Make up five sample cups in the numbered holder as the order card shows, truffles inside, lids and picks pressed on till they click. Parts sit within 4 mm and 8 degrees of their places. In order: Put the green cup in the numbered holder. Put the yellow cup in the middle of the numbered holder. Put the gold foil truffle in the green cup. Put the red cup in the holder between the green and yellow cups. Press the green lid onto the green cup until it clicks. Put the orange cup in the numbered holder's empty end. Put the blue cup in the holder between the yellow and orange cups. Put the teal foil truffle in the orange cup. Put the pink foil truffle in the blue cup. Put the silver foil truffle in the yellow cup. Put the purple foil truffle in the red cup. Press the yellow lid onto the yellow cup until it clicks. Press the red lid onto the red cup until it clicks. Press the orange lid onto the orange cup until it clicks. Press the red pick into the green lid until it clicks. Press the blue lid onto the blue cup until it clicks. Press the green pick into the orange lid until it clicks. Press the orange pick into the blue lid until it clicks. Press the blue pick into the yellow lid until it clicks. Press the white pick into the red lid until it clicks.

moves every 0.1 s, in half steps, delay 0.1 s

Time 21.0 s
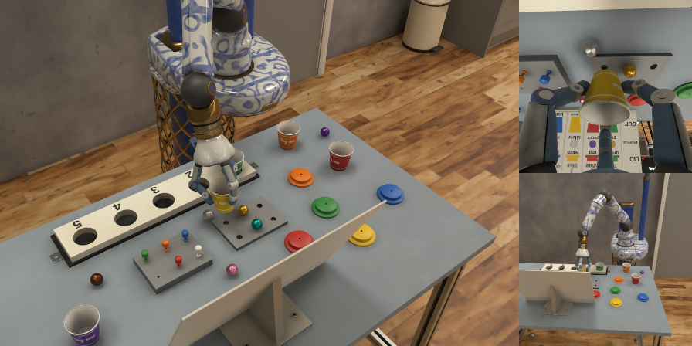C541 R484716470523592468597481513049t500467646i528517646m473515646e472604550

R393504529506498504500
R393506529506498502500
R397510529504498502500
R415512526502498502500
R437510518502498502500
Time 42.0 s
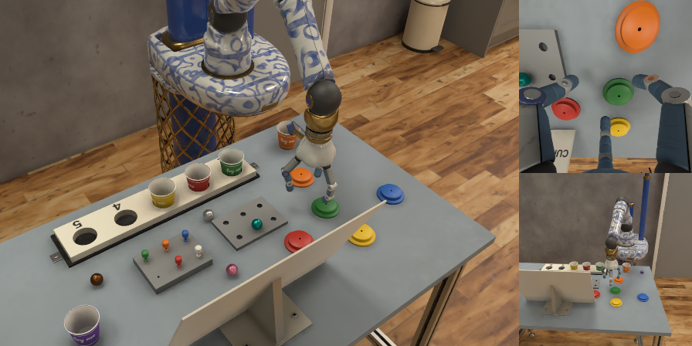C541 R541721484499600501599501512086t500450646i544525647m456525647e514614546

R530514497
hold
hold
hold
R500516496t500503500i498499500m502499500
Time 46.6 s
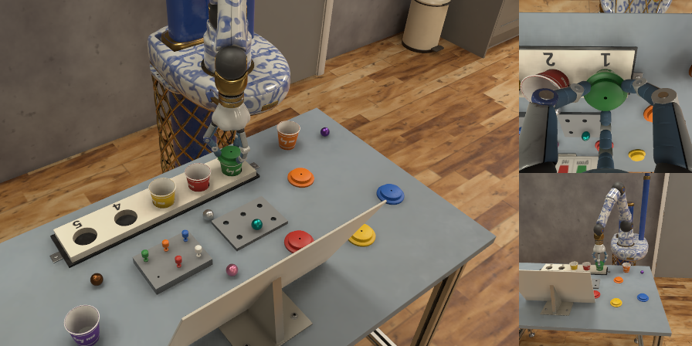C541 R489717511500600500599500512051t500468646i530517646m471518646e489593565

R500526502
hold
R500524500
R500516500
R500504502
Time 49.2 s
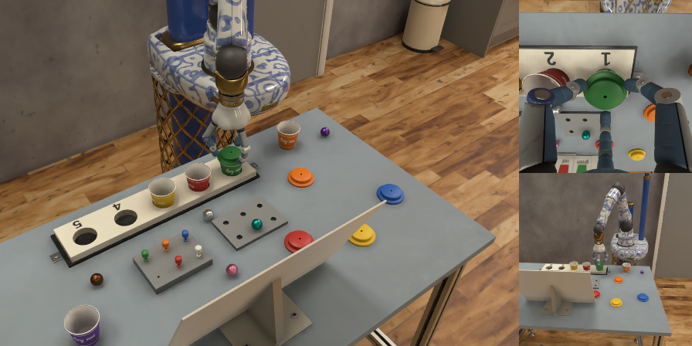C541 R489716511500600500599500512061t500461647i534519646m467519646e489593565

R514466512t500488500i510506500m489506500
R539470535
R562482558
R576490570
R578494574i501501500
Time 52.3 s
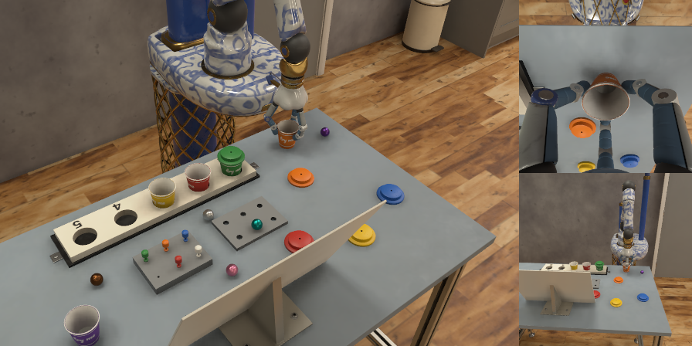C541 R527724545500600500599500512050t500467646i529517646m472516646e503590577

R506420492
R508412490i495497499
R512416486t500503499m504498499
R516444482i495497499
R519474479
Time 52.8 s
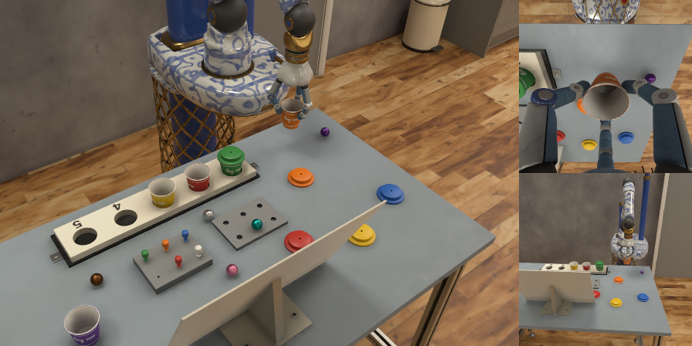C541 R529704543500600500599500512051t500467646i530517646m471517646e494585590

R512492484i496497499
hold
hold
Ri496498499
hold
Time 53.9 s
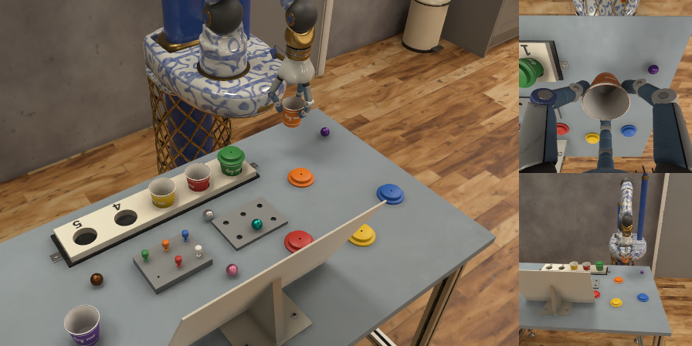C541 R528700537500600500599500512052t500467646i530517646m471517646e491586587

B500467500
B500463500
B501459500
B501455500
B500450501
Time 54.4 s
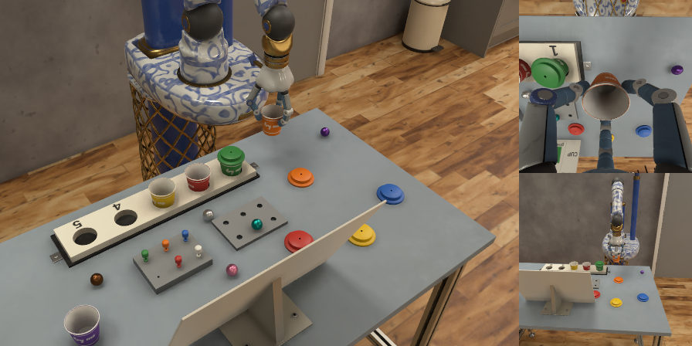C541 R513700526500600500599500512052t500467646i530517646m471517646e476586576

B500447501
B500445500
B500443500
B500441500
B501439500
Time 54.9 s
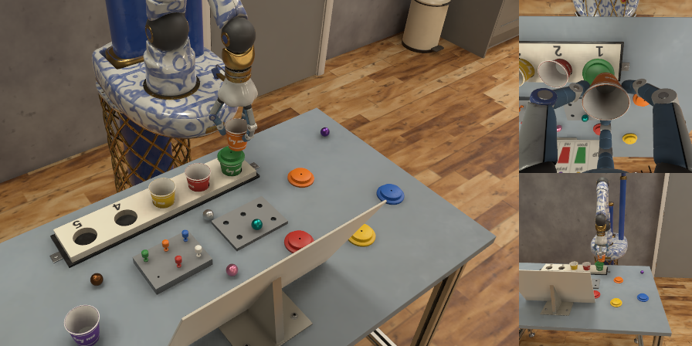C541 R491700510500600500599500512052t500467646i530517646m471517646e453586559

B501438500
B500437500
B500438500
B500438500
B501439500
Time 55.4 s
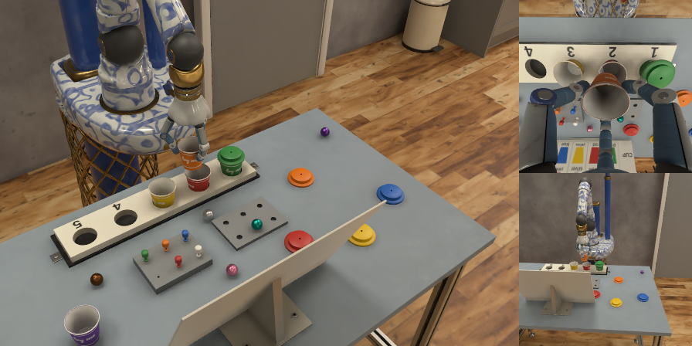C541 R464700490500600500599500512052t500467646i530517646m471517646e427586540

B501440500
B500442500
B500444500
B500447500
B500450500
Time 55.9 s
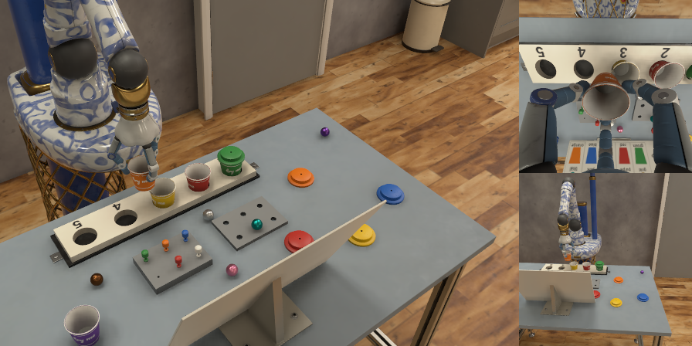C541 R439700472500600500599500512052t500467646i530517646m471517646e402586521

B500453501
B501457501
B501461500
B500466500
B500471500
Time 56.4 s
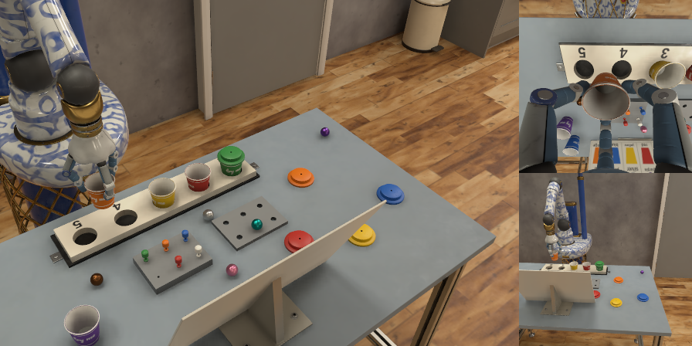C541 R420700457500600500599500512052t500467646i530517646m471517646e383586507

B500475500
B500480500
B500486500
B500491500
hold
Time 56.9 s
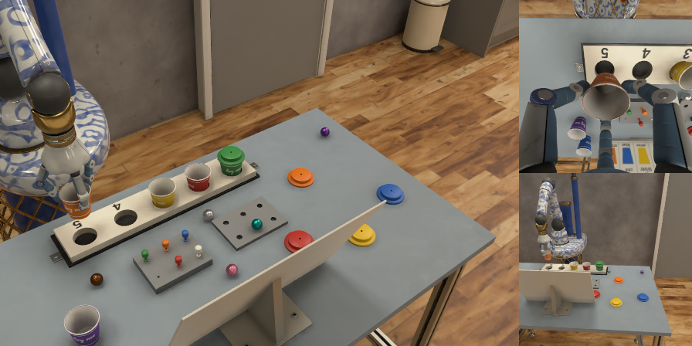C541 R410700450500600500599500512052t500467646i530517646m471517646e373586500

hold
hold
hold
hold
hold
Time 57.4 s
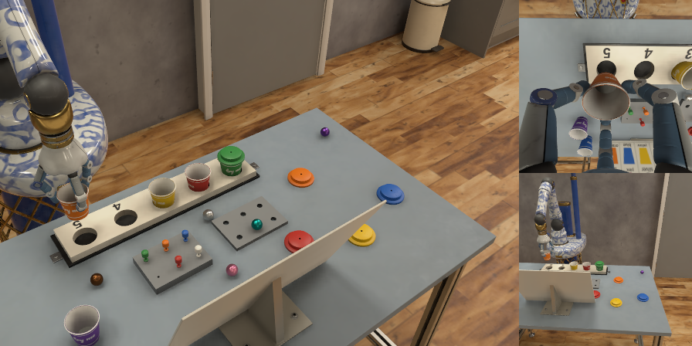C541 R409700450500600500599500512052t500467646i530517646m471517646e372586499

hold
R500498502
R502502504
R502534506i495497499m503498499
R502568506
R502574504
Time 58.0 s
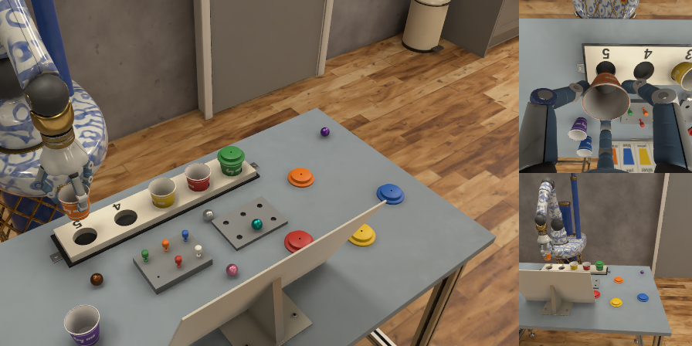C541 R409703451500600500599500512052t500467646i530517646m471517646e373586498

R500556502
R498530502
hold
hold
hold
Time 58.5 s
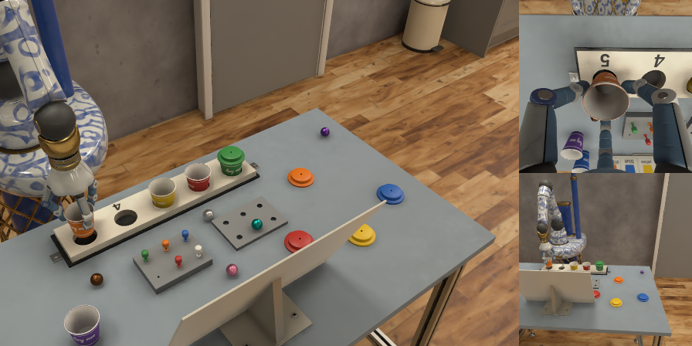C541 R409715451500600500599500512052t500467646i529517646m471517646e379589490

hold
R502514496
R502530494
R502534494
R500526498
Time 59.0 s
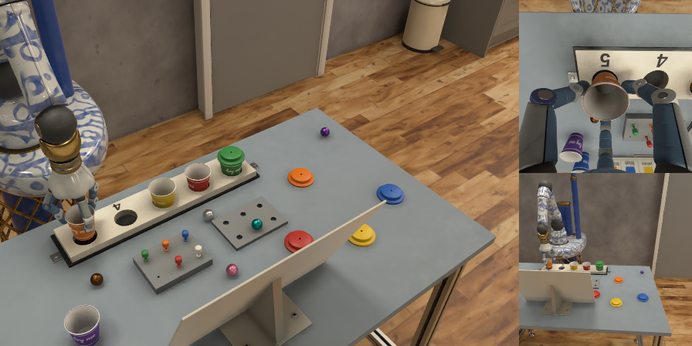C541 R410718450500600500599500512052t500467646i529517646m470517646e380590487

R498520502
R500514500
R500508500
hold
hold
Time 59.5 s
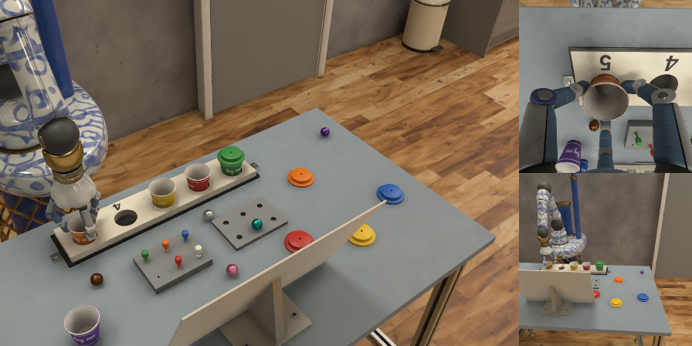C541 R410723450500600500599500512052t500467646i529517646m470517646e383592484

hold
Rt500502500i497499499m503498499
R500498500t500501500i499500500m501499500
Rt500499500i501500500m499500500
Rt500499500i501500500m499501500
Rt500498500i502501500m498501500
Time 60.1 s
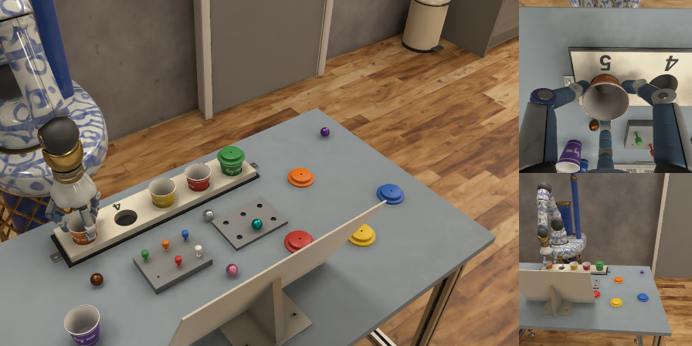C541 R410723450500600500599500512054t500465646i530517646m469518646e383592484

Rt500498500i502501500m498502500
Rt500494500i505503500m495503500
Rt500492500i507504500m493504500
Rt500493500
Ri504503500
Rt500498500
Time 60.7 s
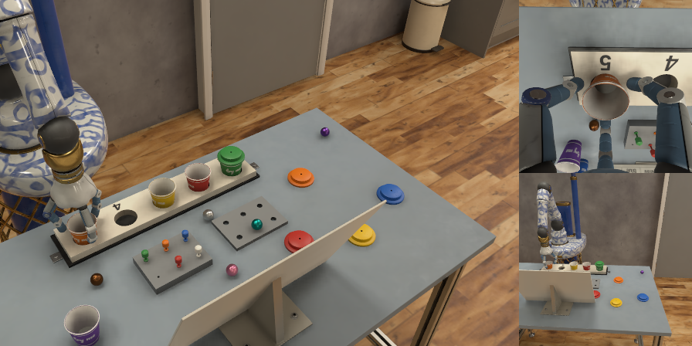C541 R410723450500600500599500512071t500457646i537521646m462522646e383592484

hold
hold
Ri501500500
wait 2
R500476500t500494500i505503500m495503500
R500452496t500493500i506504500m493504500
R507432480500502498500m494503500
R517426460
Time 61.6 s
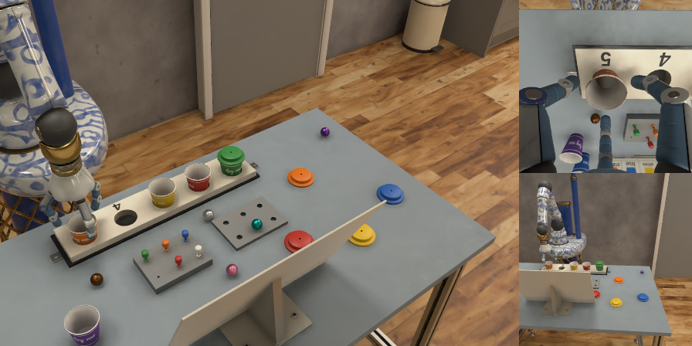C541 R410717449500600500599500512084t500450646i543525647m457525646e380590487

R528444435498502500500
R536468413498504500500i501500500
R543488401498506498500
R543498401496504498500
R541502403494504498500
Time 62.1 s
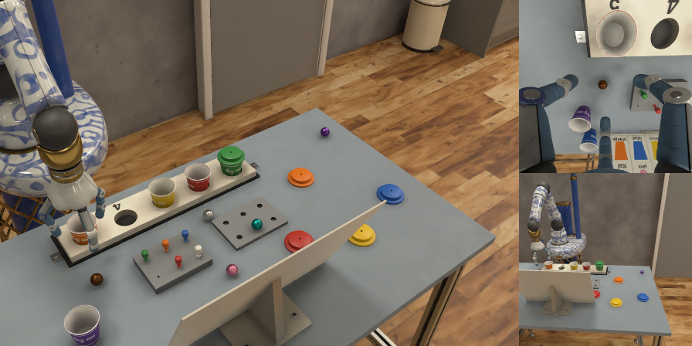C541 R419706429501600499600499508087t500449646i545526646m455526646e381592484

R543506401494504496500
R543510401496506496500
R541514401496506498500
R541518401494504498500
R541518403494504496500
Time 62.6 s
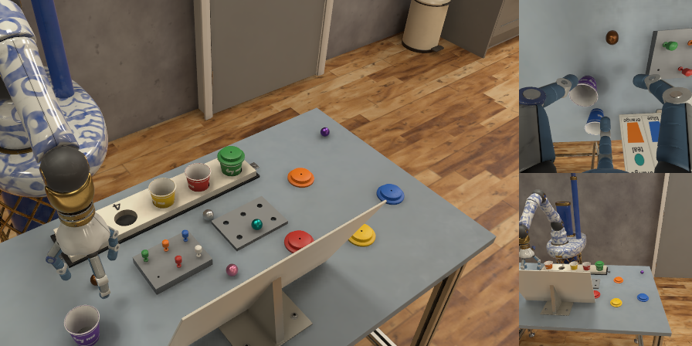C541 R429708403502600496600498504087t500449646i545526646m455526646e389604467

R541520403494504496500
R541520401494506496500
R541522401
R539520407496504498500
R532518423494504498500
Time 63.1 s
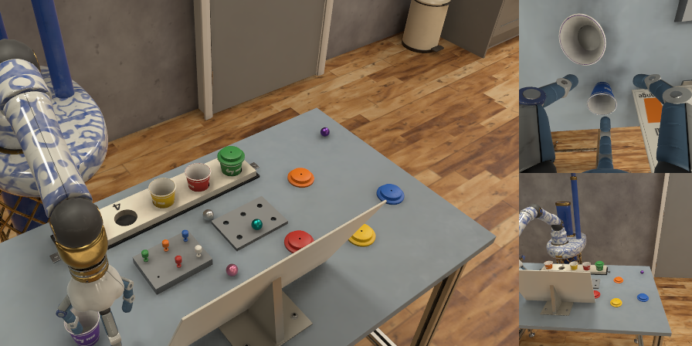C541 R440713378504600494600496501087t500449646i545526646m455526646e397625451

R524514445494504496500
R513508470
R506504488
hold
hold
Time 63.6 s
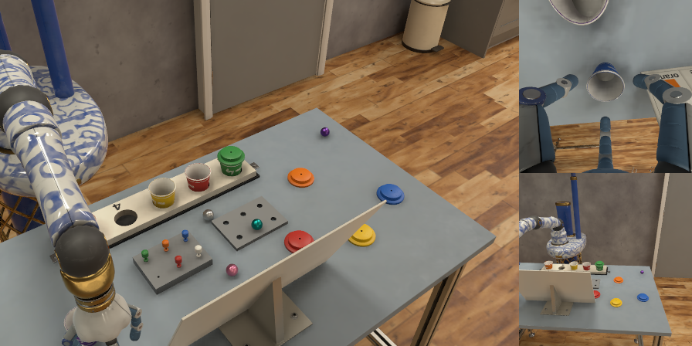C541 R444715368505599491600495499087t500449646i545526646m455526646e401643443

R498518500t500503500i497499500m503499500
R498536500t500509500i493496500m508496500
R500540500t500512500i489494500m511494500
R500534500t500512500i490494500m510494500
R500524500t500512500i490494500m510494500
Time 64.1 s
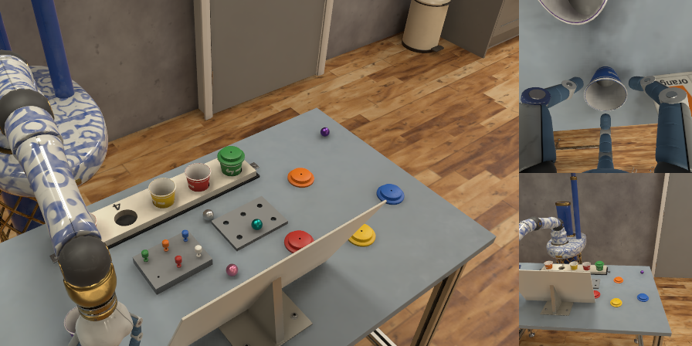C541 R444722367505599491600494499069t500458646i537522647m463521646e401645443

R500514500t500507500
R500506500t500503499i495497499m505497499
Rt500506498i491495497m509495497
Rt500508498i489493497m511494497
Rt500508498i490494497
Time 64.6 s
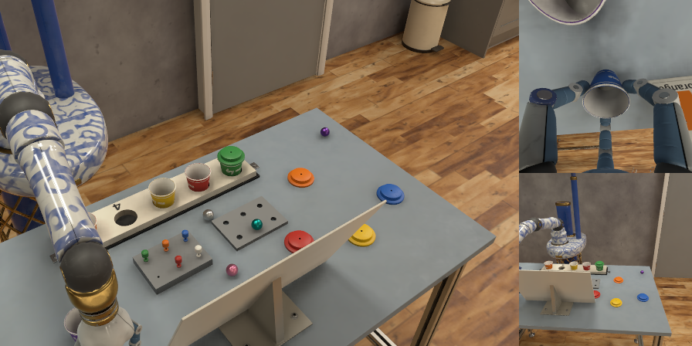C541 R444725367505599491600494499053t500467646i530517646m470517646e401646443

hold
hold
R500476504t500506499i492496498m507495498
R498450512t500505499i493497498m506496498
R495434538500498500500t500504499i494497499m505496499
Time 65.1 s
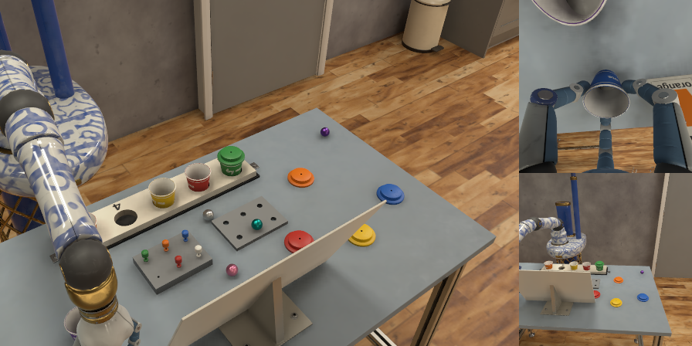C541 R444721368505599491600494499051t500467646i530517646m471517646e401645443

R490432568i495497499m504497499
R485440592502496502500t500503499
R483454604502496502500i496497499
R483470610502494502500
R483480614i496498499m504498499
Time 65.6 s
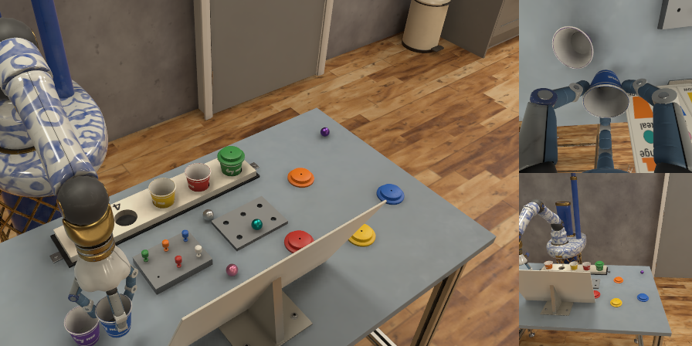C541 R441707389506599490600494502052t500466646i530517646m470517646e397618456

R481492614502496500500
R481500614502494500500m503498499
R481508612
R483512612502496502500
R483514612504496502500i497498499m504497499
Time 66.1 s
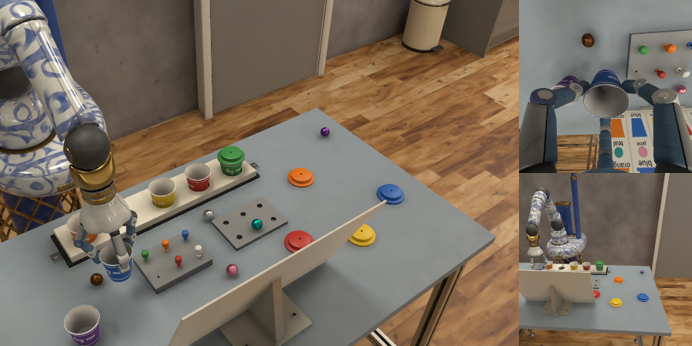C541 R436707418506599490600494505052t500466646i530517646m470517646e390599474

R483516614504496502500
R483516612502496502500
R483518612502494502500
R481518610502494500500
R481518606502496500500
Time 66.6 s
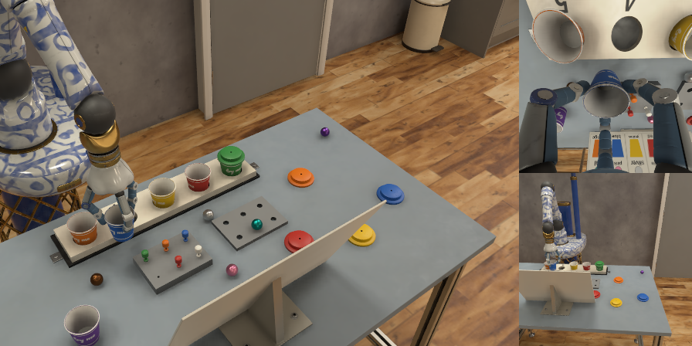C541 R432711448506599491599495510053t500467646i530517646m470517646e386591489

R486516588
R490512566502498502500
R495506534
R498502512502498500500
hold
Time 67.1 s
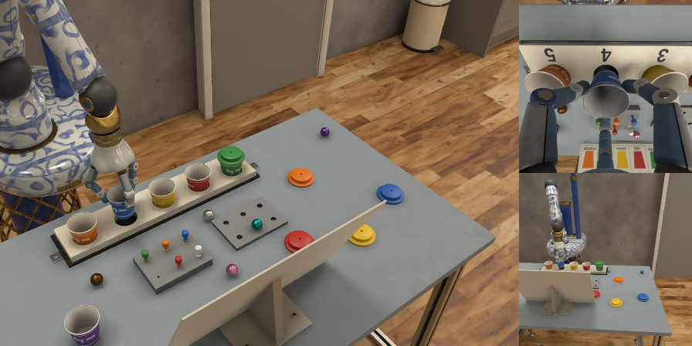C541 R429715465506599491599495512053t500467646i531517646m470517646e384588497

hold
R502514498
R500530496
R500534496
R500528500
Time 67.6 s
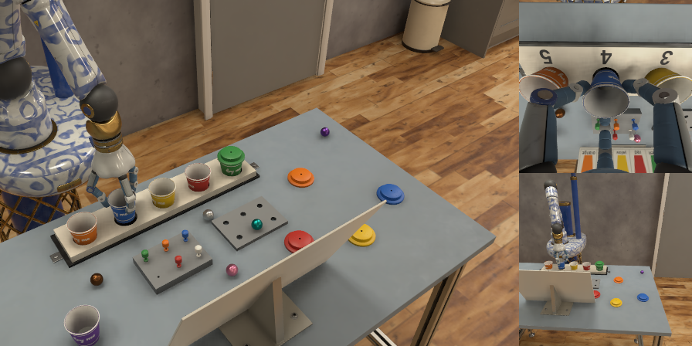C541 R429719465506600492599495512053t500467646i531517646m470516646e386589495

R500520502
R500514500
hold
hold
R498500500
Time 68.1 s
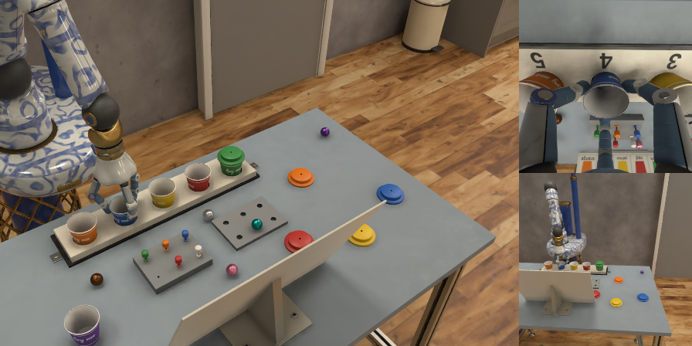C541 R430723465506599492599495512053t500467646i531517646m470516646e390591492

hold
Rt500502499m503499499
R500498500t500501500i499499500m501500500
Rt500499500i501500500m499500500
Rt500499500i501501500m499500500
Rt500498500i502501500m498501500
Rt500497500i502502500m498501500
Rt500494500i505503500m495503500
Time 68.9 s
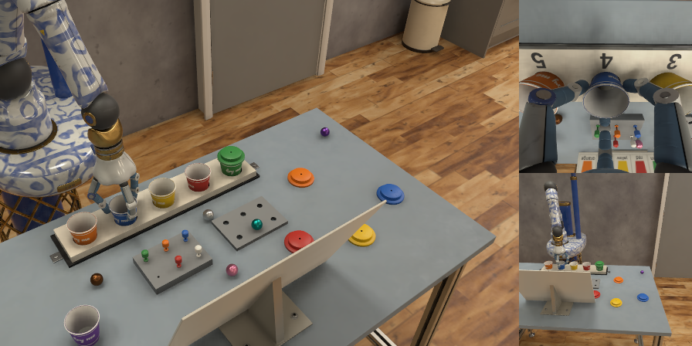C541 R429723465506599492599495512057t500464646i532518646m468517646e390591493

Rt500492500i506504500m493504500
Rt500493500m494504500
hold
R500496500
R500478500
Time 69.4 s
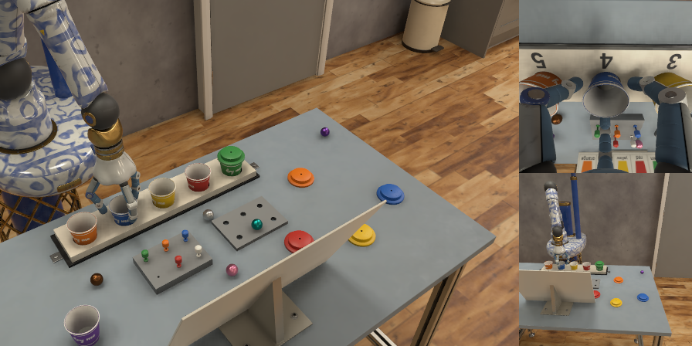C541 R429723465506599492599495512072t500456646i538522646m461522646e390591493

R504456500
R526442499
R554442498502500502500
R580460498504500502500
R596484497504500502500
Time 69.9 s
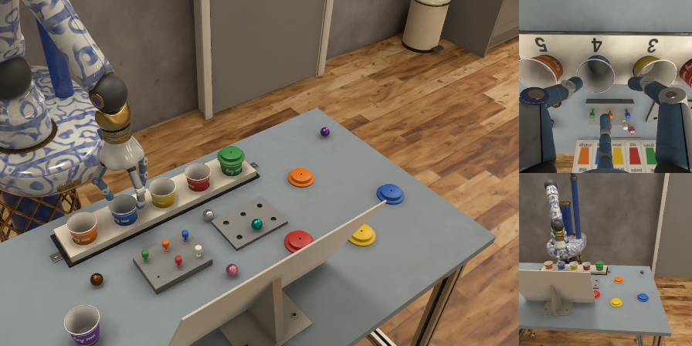C541 R437710464505600492599496512073t500455646i538522646m461522646e385589497

R604498497504500502500e569530482
R606504497e573536482
R604508499502500500500
R602514497502500500500
R602520497504500502500
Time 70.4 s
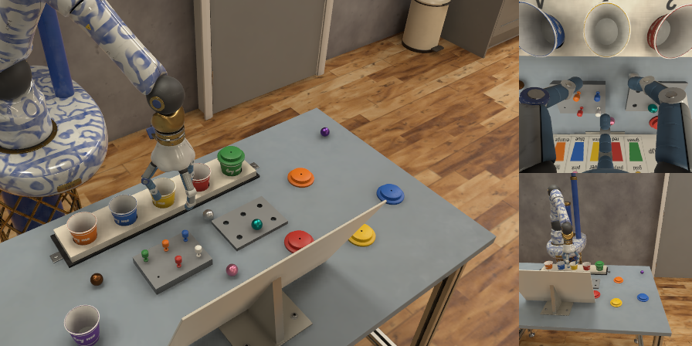C541 R464710463503600496599498512073t500455646i538522646m461522646e401597492

R602522497
R602524497502500500500
R600526497502500500500
R600528497
R594528497502500498500
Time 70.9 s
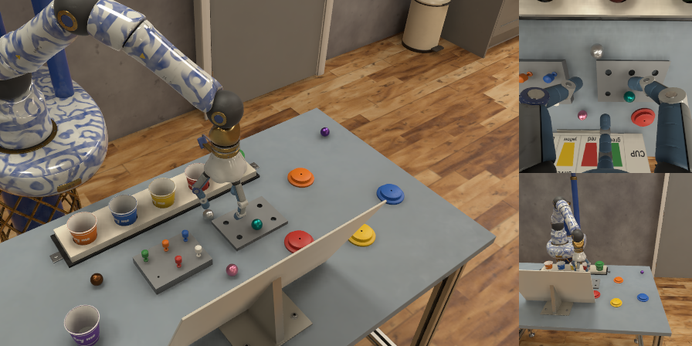C541 R491716463500600499599500512073t500455646i538522646m461522646e421614487

R576524496502500498500
R556518496
R532510499500500498500
hold
R500500498
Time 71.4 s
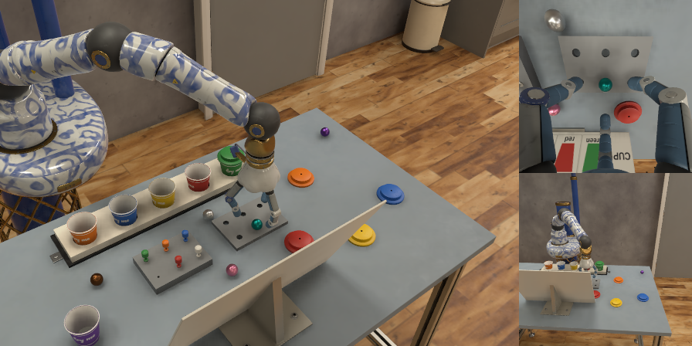C541 R506721462499600500599501512073t500455646i538522646m461522646e433633485

hold
hold
hold
R500512500t500505500i495497500m505498500
R498524500t500511500i490495500m510495500
R500528500t500512500i490494500m510494500
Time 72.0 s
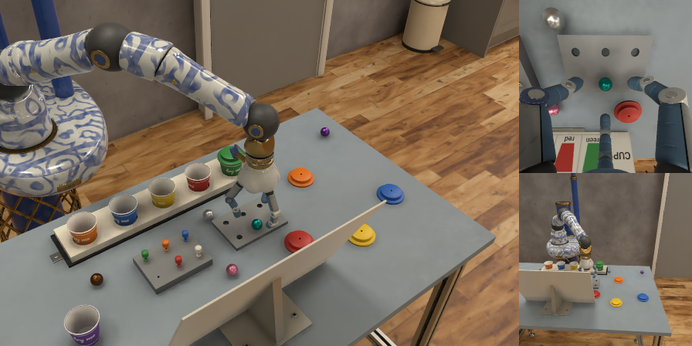C541 R506722462500600500599500512072t500456646i538522646m462522646e433633485

R500524500t500511500i490494500m510494500
R500522500t500511500i490494500m510494500
R498518500t500511500i490494500m510494500
R500514498t500511500i490494500m510494500
R500512500t500501500i498499499m502499499
